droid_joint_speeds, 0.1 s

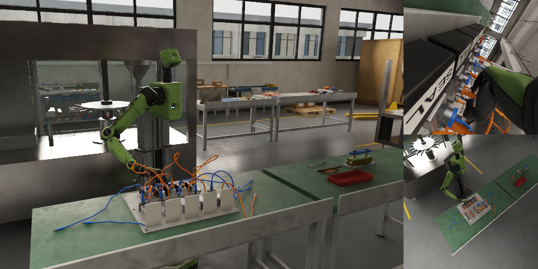R joints -26 46 92 19 -40, 453 -398 941, 90 -37 -24, 38 92 2, 11, tips 17 28 106, 17 66 108, 7 43 71, -10 40 63. Torso joints 820. Base. Camera 1720 -1440 1629, -66 71 -24, 73 68 1

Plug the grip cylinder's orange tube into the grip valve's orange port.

[-0.16, 0.18, 0.08, 0.15, 0.09, 0.88, 0.000, 0.000, 0.000, 0.000, 0.000, 0.000, 0.000, 0.000, 0.000, 0.000, 0.000, 0.000, 0.001, 0.000, 0.000, 0.00]
